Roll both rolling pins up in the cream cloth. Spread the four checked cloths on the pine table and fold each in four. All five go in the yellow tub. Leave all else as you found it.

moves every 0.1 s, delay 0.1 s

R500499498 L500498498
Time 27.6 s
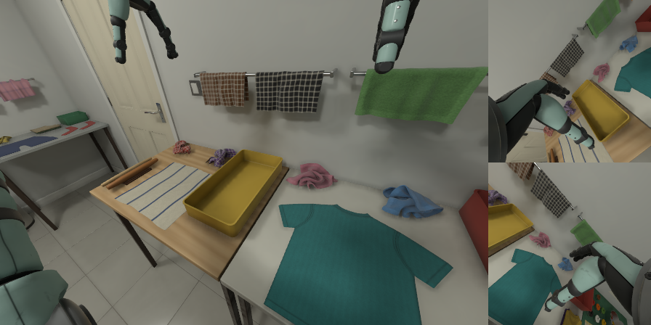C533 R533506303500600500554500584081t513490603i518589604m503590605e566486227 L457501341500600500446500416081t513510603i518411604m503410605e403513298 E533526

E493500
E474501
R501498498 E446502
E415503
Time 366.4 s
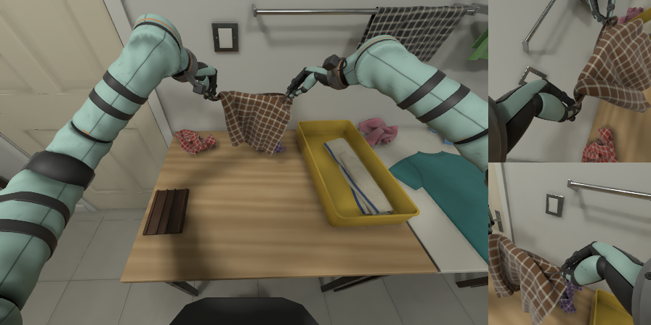C548 R532563368441580507493486599000t514539602i519549605m504543603e606553287 L475563368495596528448521417000t514460603i519455606m504468601e414565301 E500540

L500500498505512515500
L500500498505512514500
L500500498505513514500
L499500497505513514500
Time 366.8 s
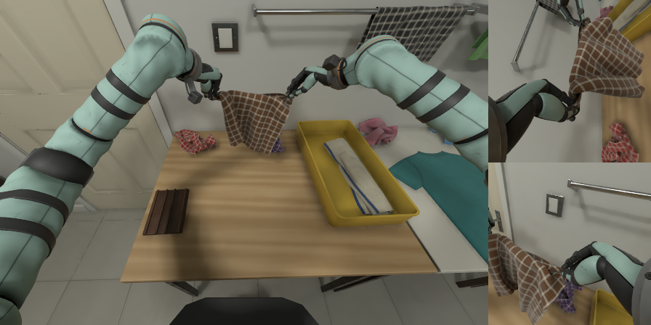C548 R532563368441580507493486599000t514539602i519549605m504543603e606553287 L475563368481591538430514430000t514460603i519455606m504468601e414564301 E500540

L499501497505512514500
L500501497505512514500
L500500498505513515500
L499500498505513515500
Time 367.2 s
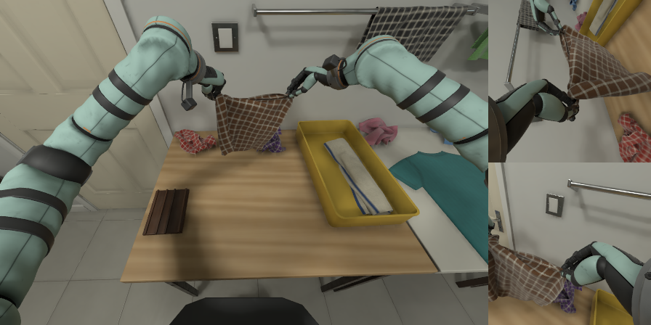C548 R532563368441580507493486599000t514539602i519549605m504543603e606553287 L475563368471582549416503446000t514460603i519455606m504468601e414563302 E500540

L498501497505512514500
L498501497505512514500
L498501498505512515500
L498501498505512515500
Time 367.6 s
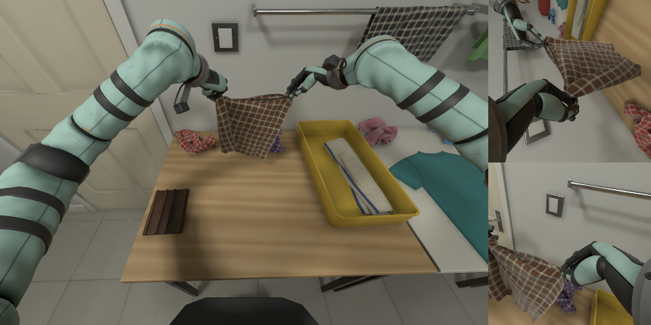C548 R532563368441580507493486599000t514539602i519549605m504543603e606553287 L475563368465571561408488462000t514459603i519454606m504468601e413562302 E500540

L498501498505513514500
L498501498505513514500
L498502498505512515500
L498501497505512515500
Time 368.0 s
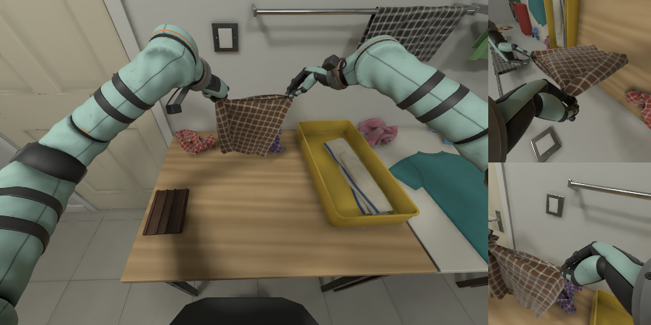C548 R532563368441580507493486599000t514540602i519549605m504544603e606553287 L475563368464558573407471478000t514459603i518454607m504469601e413561301 E500540

L497501498505513515500
L497501498505513515500e498504499
L497501498506512514500
L497501498506512514500
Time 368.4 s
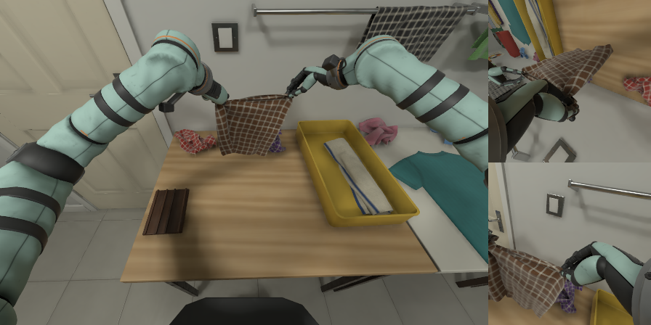C548 R531563368441580507493486599000t514540602i519549605m504544603e605553287 L476563368468546583411454491000t514459603i518454607m504469601e412561301 E500540

L496501498505512515500
Rt504520487m500496498 L498501498505512515500
L499500498505512514500
Rt500493505i499498501m500501503 L499500498504510511500
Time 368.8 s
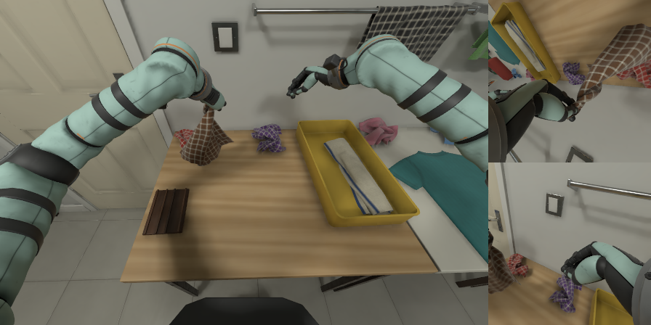C548 R532563368441581507493486599000t513545600i519545604m504542602e606553287 L475563368477531592424435503000t514459602i519454607m504469601e410561300 E500540

Rt500492505 L499500498502505506500
Ri499496501m500500503
Rt501505498i499491497m500499500 L500498499
hold
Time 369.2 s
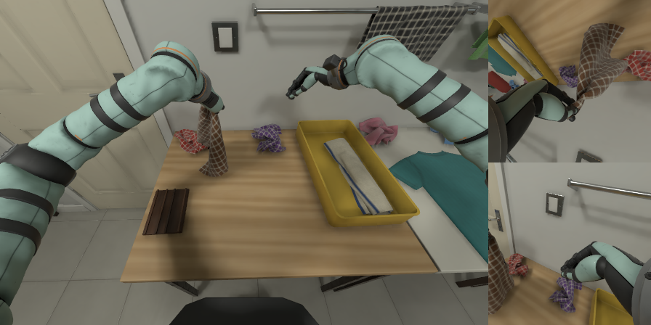C548 R532563368441581507493486599000t513540604i518547607m504542605e606553287 L475564368481526595430429506000t514459602i519454607m504469601e409561300 E500540

Rt500500499i499495498m500501500
hold
hold
Ri500495499
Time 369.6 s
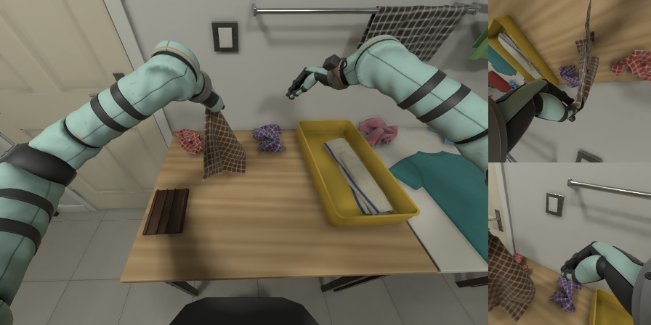C548 R532563368441581507493486599000t513540603i518546606m504541604e606553287 L475564368481527594430429506000t514459602i519454607m504469601e409561300 E500540

Ri500496499
hold
hold
hold
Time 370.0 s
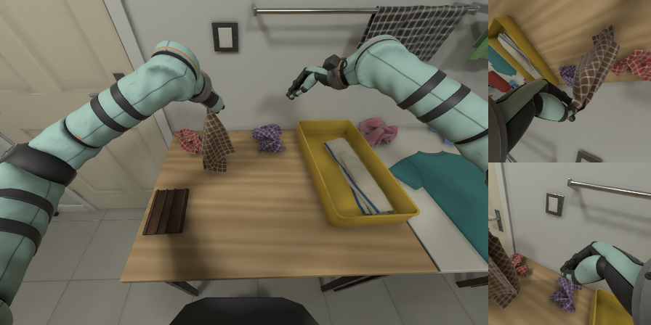C548 R532563368441581507493486599000t513539603i518546606m504541604e606553287 L475564368481527594430429506000t514459602i519454607m504469601e409561300 E500540

Rt499500500
hold
hold
Ri500497499
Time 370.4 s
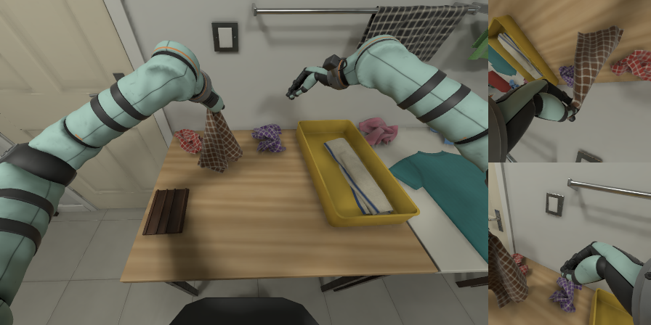C548 R532563368441581507493486599000t513539603i518546606m504541604e606553287 L475564368481527594430429506000t514458602i519454607m504469601e409561300 E500540

Rm499501501
Rt499500499
hold
hold
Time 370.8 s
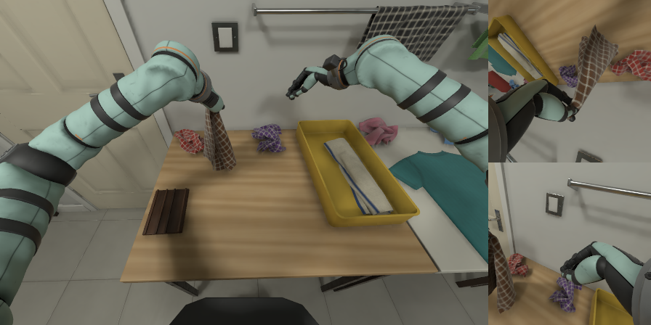C548 R532563368441581507493486599000t513539603i519546606m503541605e606553287 L475564368481527594430429506000t514459602i519454607m504469601e409561300 E500540

Rm500501500
hold
hold
hold
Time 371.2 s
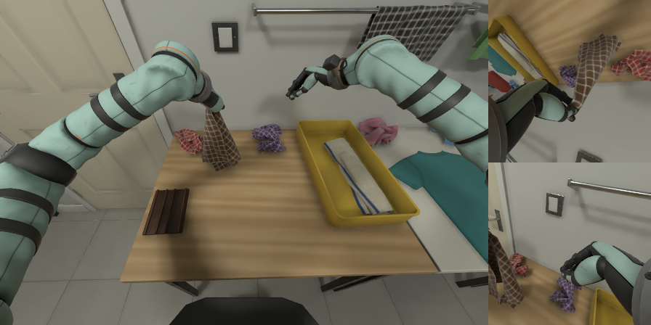C548 R532563368441581507493486599000t512539602i519545606m503541604e606553287 L475564368481527594430429506000t514459602i519454606m504469601e409561300 E500540

hold
hold
hold
hold
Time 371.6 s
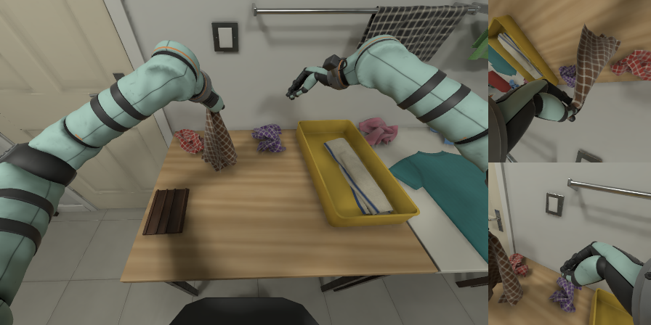C548 R532563368441581507493486599000t512539602i519545606m503541604e606553287 L475563368481526594430429506000t514459602i519454607m504469601e409561300 E500540

Rm501501500
hold
hold
hold
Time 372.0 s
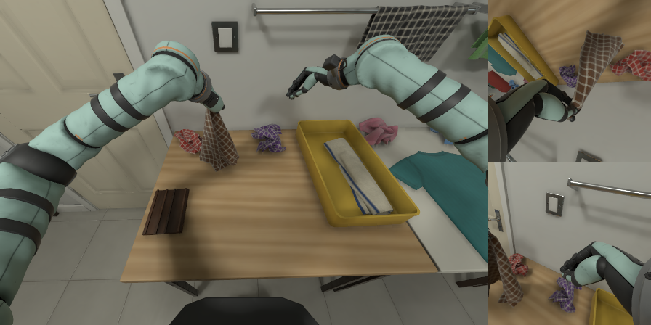C548 R532563368441581507493486599000t513539602i519545606m504542604e606553287 L475564368481527594430429506000t514459602i519454607m504469601e409561300 E500540

hold
hold
hold
hold
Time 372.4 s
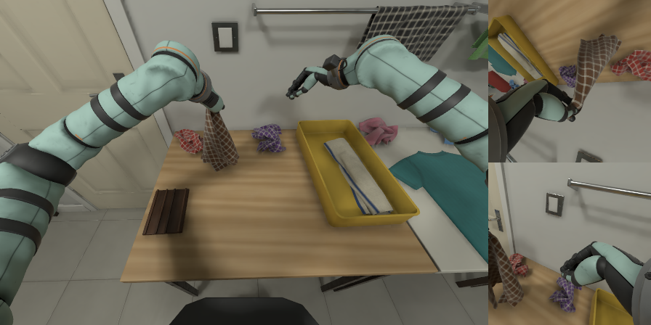C548 R532563368441581507493486599000t513539602i519545606m504542604e606553287 L475564368481527594430429506000t514459602i519454607m504469600e409561300 E500540

hold
hold
Rm499500501
hold
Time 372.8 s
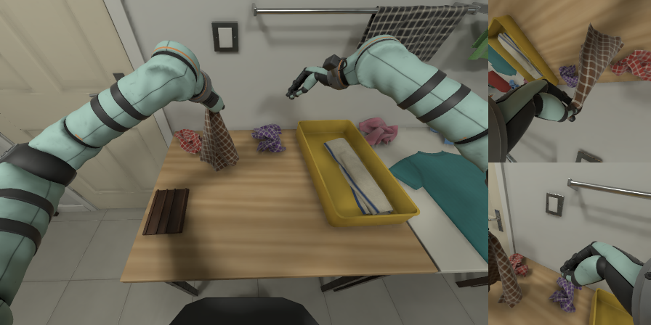C548 R532563368441581507493486599000t513539602i519545606m504542604e606553287 L475564368481527594430429506000t514459602i519454607m504470600e409561300 E500540

hold
hold
hold
Rt500501500i499497499
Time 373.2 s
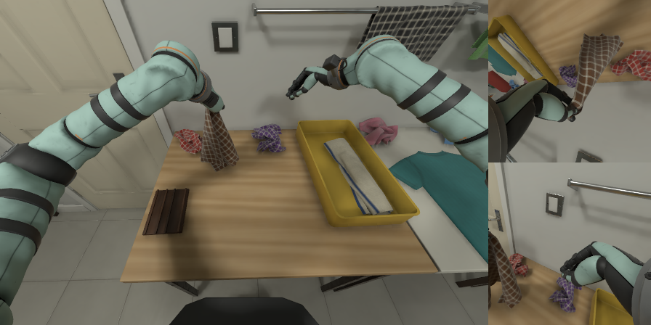C548 R532563368441581507493486599000t512539602i519545606m503542605e606553287 L475564368481527594430429506000t514459602i519454606m504470600e409561300 E500540

Rm501501500
hold
hold
hold
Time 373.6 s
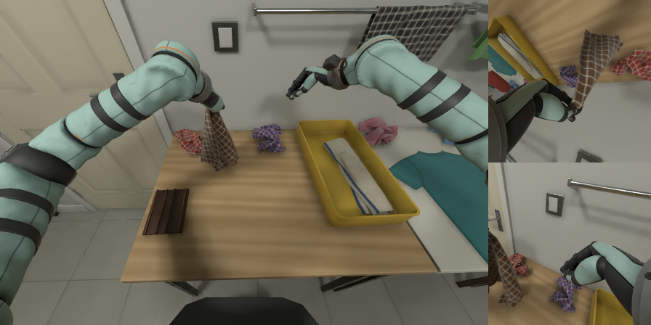C548 R532563368441581507493486599000t513539603i518545606m504542605e606553287 L475564368481527594430429506000t514459602i519454607m504470600e409561300 E500540

hold
Ri500497499
Rt500500499
hold
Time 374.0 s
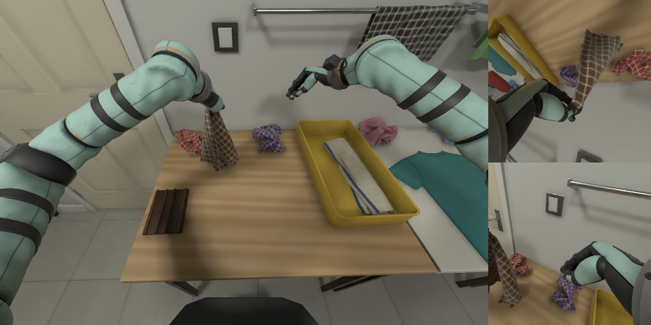C548 R532563368441581507493486599000t513539603i519545606m504542605e606553287 L475564368481527594430429506000t514459602i519454607m504470600e409561300 E500540

hold
hold
Rt500501500
hold
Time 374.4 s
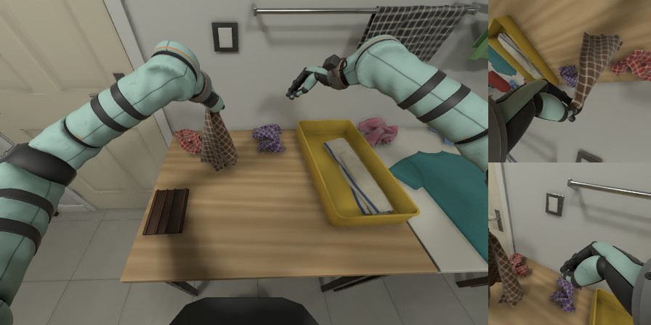C548 R532563368441581507493486599000t513538602i519545606m504542605e606553287 L475564368481527594430429506000t514459602i519454606m504470600e409561300 E500540

hold
hold
hold
hold
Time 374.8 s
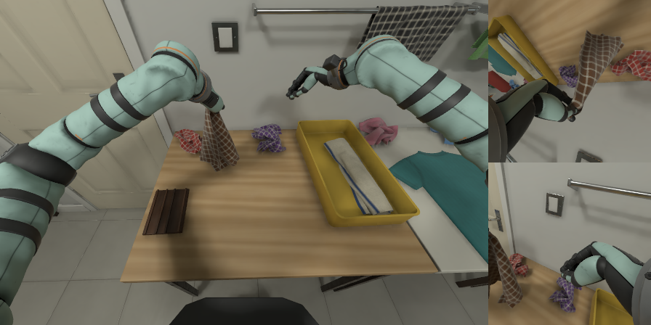C548 R532563368441581507493486599000t513538602i519545606m504542605e606553287 L475564368481527594430429506000t514459602i519454606m504470600e409561300 E500540

hold
hold
hold
hold
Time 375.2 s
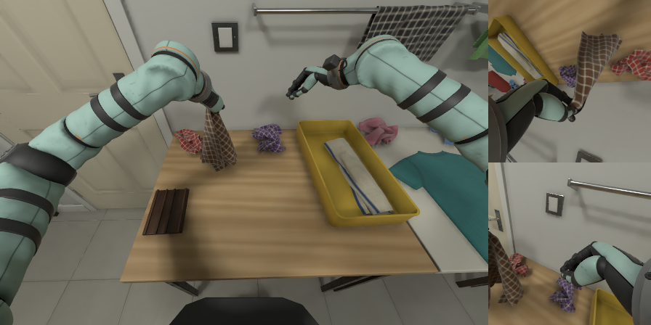C548 R532563368441581507493486599000t513538602i519545606m504542605e606553287 L475564368481527594430429506000t514459602i519454606m504470600e409561300 E500540

hold
hold
hold
Lm500502499
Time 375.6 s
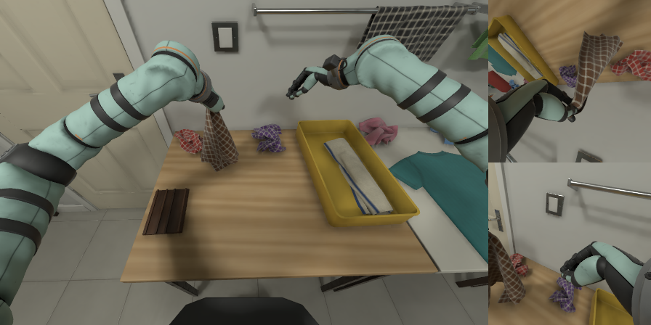C548 R532563368441581507493486599000t513538602i519545606m504542605e606553287 L475564368481527594430429506000t514458602i519455606m505470600e409561300 E500540

hold
hold
hold
hold
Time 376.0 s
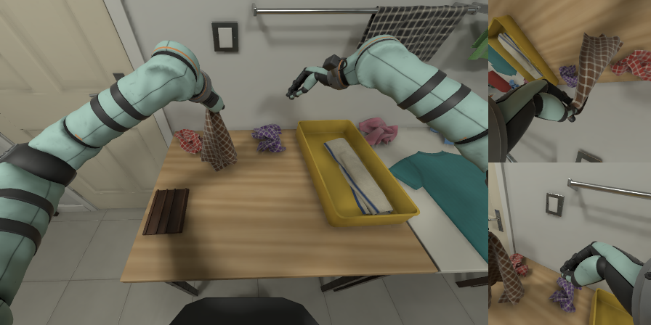C548 R532563368441581507493486599000t513538602i519545606m504542605e606553287 L475563368481526595430429506000t513458602i519455606m504470600e409561300 E500540

hold
hold
hold
hold
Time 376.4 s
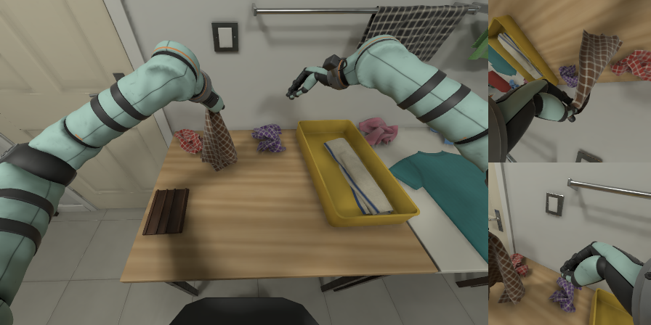C548 R532563368441581507493486599000t513538602i519545606m504542605e606553287 L475564368481527594430429506000t513458602i519455606m504470600e409561300 E500540

Lt504475484
Ri500498499
hold
hold
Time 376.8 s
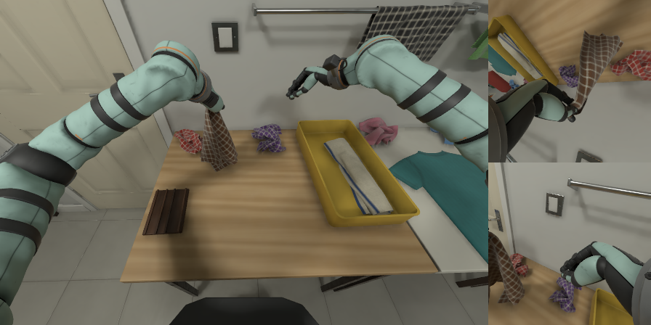C548 R532563368441581507493486599000t513538602i519545606m504542605e606553287 L475564368481527594430429506000t514458602i519455606m504470600e409561300 E500540

Rt499500500
hold
hold
hold
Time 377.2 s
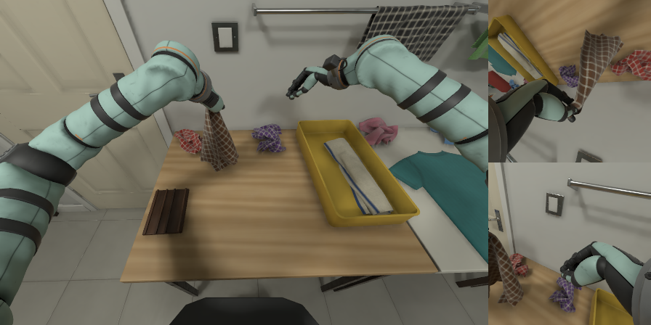C548 R532563368441581507493486599000t513538602i519545606m504542605e606553287 L475564368481526595430429506000t514458602i519455606m504471600e409561300 E500540

hold
hold
hold
hold
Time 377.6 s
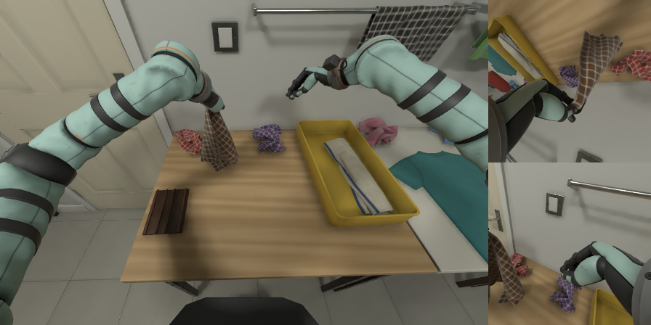C548 R532563368441581507493486599000t513538602i519545606m504542605e606553287 L475564368481527594430429506000t514458602i519455606m504471600e409561300 E500540

hold
hold
hold
hold
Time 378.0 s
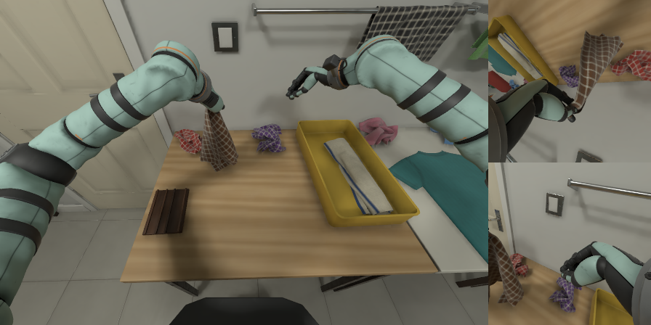C548 R532563368441581507493486599000t513538602i519545606m504542605e606553287 L475564368481527594430429506000t513458602i519455606m504471600e409561300 E500540

Rt500501500i499498499
hold
hold
hold
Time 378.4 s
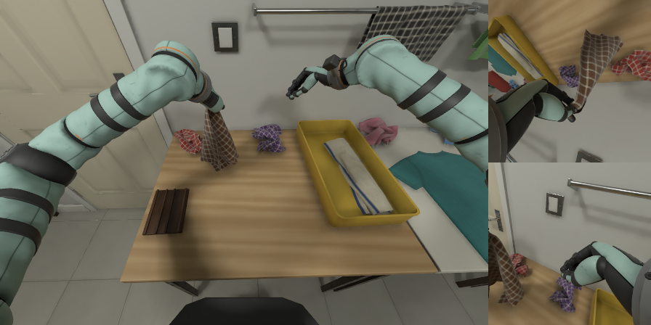C548 R532563368441581507493486599000t513539602i519545606m504542605e606553287 L475564368481527594430429506000t513458602i519455606m504471600e409561300 E500540

hold
hold
hold
hold
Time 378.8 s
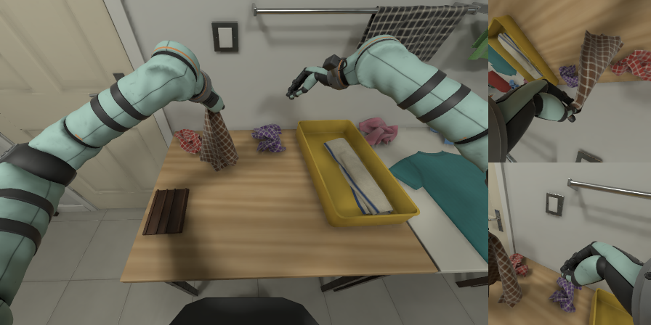C548 R532563368441581507493486599000t513539602i519545606m504542605e606553287 L475564368481527594430429506000t513458602i519455606m504470600e409561300 E500540

hold
hold
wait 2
Rt499500500
hold
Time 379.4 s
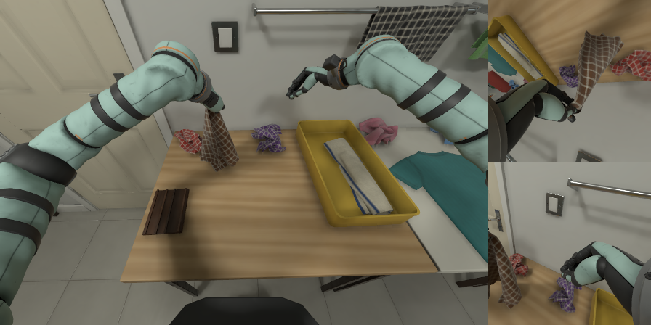C548 R532563368441581507493486599000t513539602i519545606m504542605e606553287 L475564368481527594430429506000t513458602i519455606m504470600e409561300 E500540

hold
hold
hold
hold
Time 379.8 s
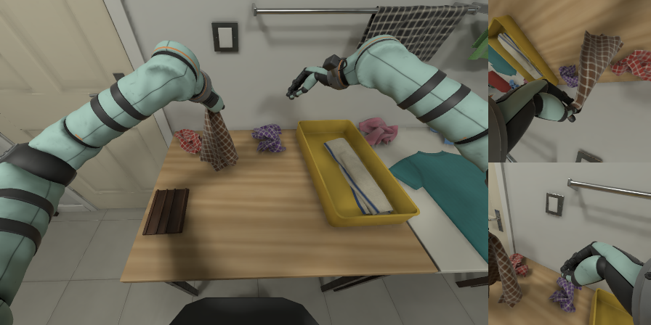C548 R532563368441581507493486599000t513539602i519545606m504542605e606553287 L475564368481527594430429506000t513458602i519455606m504470600e409561300 E500540

R499499498
R497503495499498503500t500498500i500499500m500501500 L500496497
R495507490499496506500t499495500i500501500m500503500 L502492496
R493511486499495508500t499486501i501508500m500509500 L503489495
R492515483498494511500t499490501i500504500m500506500 L504487494
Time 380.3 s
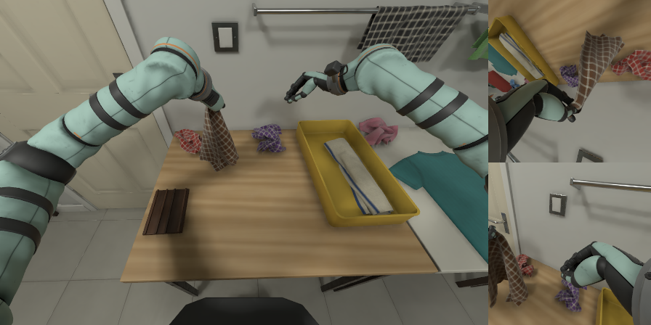C548 R530566365436577504490487599000t513536602i519546606m504544605e607556286 L476562367481527594430429506000t513458602i519455606m504470600e409560300 E500540

R492515483497495512500t500489501i500509500m500509500 L504486493
R492515484497497513500t500488501i499511500m500511501 L504486494
R492515484498499513500t500488501i499512500m500513501 L504486494
R492514484498500513500 L504486494
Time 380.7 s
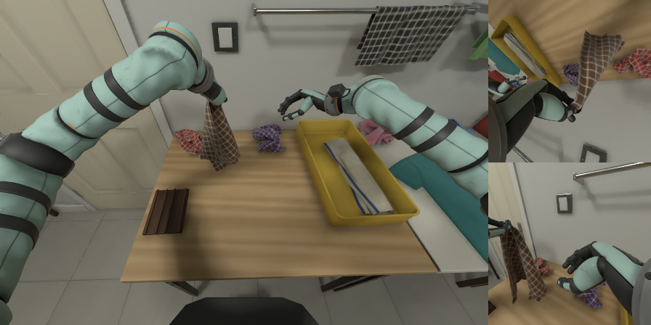C548 R526573358423564497487488598022t512522604i519557606m504556605e610565282 L478556365481527594430429506000t513458602i519455606m504470600e410556301 E500540

R492513485498500514500 L504486494
R492513486499501514500 L504486494
R493513486499501513500t501500500 L504487494
R493513486499502513500i500499499 L503487494
